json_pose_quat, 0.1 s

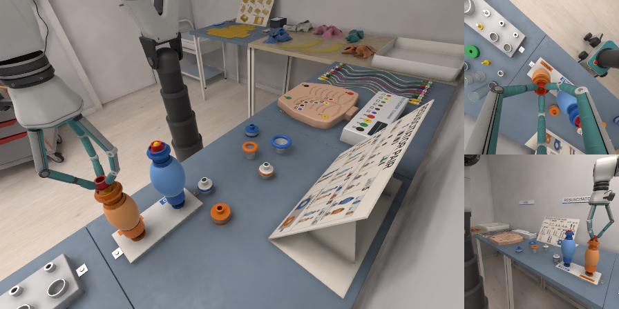R 440 -464 230, 0 0 -100, -15 99 0, 19, tips 0 -16 199, 13 7 199, -14 8 199. Base. Camera 844 -484 540, -54 52 -67, 73 68 -6
{"arm": {"position": [0.440, -0.464, 0.230], "rotation": [0.002, 0.073, -0.997, 0.001], "gripper": 0.019, "thumb": [0.000, -0.016, 0.199], "index": [0.013, 0.007, 0.199], "middle": [-0.014, 0.008, 0.199]}, "base": [0.000, 0.000, 0.000]}

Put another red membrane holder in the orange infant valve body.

{"arm": {"position": [0.441, -0.464, 0.223], "gripper": 0.004, "thumb": [0.000, -0.007, 0.196], "index": [0.000, 0.000, 0.194], "middle": [-0.002, 0.000, 0.194]}}
